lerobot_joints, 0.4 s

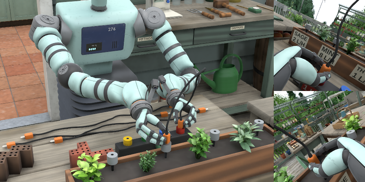R joints 85 14 -35 41 -3 -52 160, 844 -66 136, 83 48 -28, 50 -86 2, 14, tips 18 29 103, 21 55 107, 9 54 106. L joints 51 28 -33 98 5 -65 148, 682 74 65, 68 -66 -32, -70 -71 -4, 13, tips 18 -28 104, 21 -55 107, 7 -53 105. Torso joints 151. Camera 1627 -474 684, -84 35 -42, 38 92 1
{"right_j1.pos": 84.7, "right_j2.pos": 14.1, "right_j3.pos": -35.3, "right_j4.pos": 40.8, "right_j5.pos": -3.2, "right_j6.pos": -52.1, "right_j7.pos": 160.1, "right_grip.pos": 17, "right_thumb_x.pos": 17.7, "right_thumb_y.pos": 28.5, "right_thumb_z.pos": 103.5, "right_index_x.pos": 21.4, "right_index_y.pos": 55.1, "right_index_z.pos": 106.8, "right_middle_x.pos": 8.6, "right_middle_y.pos": 54.4, "right_middle_z.pos": 105.8, "left_j1.pos": 50.9, "left_j2.pos": 27.6, "left_j3.pos": -33.2, "left_j4.pos": 97.9, "left_j5.pos": 5.2, "left_j6.pos": -64.7, "left_j7.pos": 148.4, "left_grip.pos": 17, "left_thumb_x.pos": 18.1, "left_thumb_y.pos": -28.0, "left_thumb_z.pos": 103.7, "left_index_x.pos": 20.9, "left_index_y.pos": -54.7, "left_index_z.pos": 106.5, "left_middle_x.pos": 7.3, "left_middle_y.pos": -53.4, "left_middle_z.pos": 105.5, "t1.pos": 151.1}

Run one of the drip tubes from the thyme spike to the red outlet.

{"right_j1.pos": 77.4, "right_j2.pos": 16.4, "right_j3.pos": -28.3, "right_j4.pos": 58.0, "right_j5.pos": 0.2, "right_j6.pos": -61.3, "right_j7.pos": 152.1, "right_grip.pos": 46, "right_thumb_x.pos": 14.1, "right_thumb_y.pos": 14.2, "right_thumb_z.pos": 104.5, "right_index_x.pos": 19.7, "right_index_y.pos": 67.6, "right_index_z.pos": 105.2, "right_middle_x.pos": 5.6, "right_middle_y.pos": 67.4, "right_middle_z.pos": 105.3, "left_j1.pos": 48.5, "left_j2.pos": 30.3, "left_j3.pos": -31.5, "left_j4.pos": 105.5, "left_j5.pos": 9.4, "left_j6.pos": -69.1, "left_j7.pos": 146.6, "left_grip.pos": 47, "left_thumb_x.pos": 14.6, "left_thumb_y.pos": -13.5, "left_thumb_z.pos": 103.8, "left_index_x.pos": 20.2, "left_index_y.pos": -66.1, "left_index_z.pos": 105.3, "left_middle_x.pos": 4.9, "left_middle_y.pos": -68.5, "left_middle_z.pos": 104.6, "t1.pos": 151.7}
